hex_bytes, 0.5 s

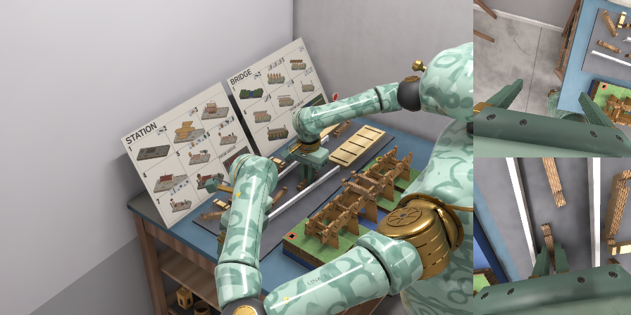R 161 1016 1271, 0 100 0, -77 0 64, 11. L -32 833 833, -15 98 13, 66 0 75, 110. Base. Camera 1037, -3 59 81, 100 5 0

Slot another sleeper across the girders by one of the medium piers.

7F77E66688087FF935EC2800800800800800800000800800800
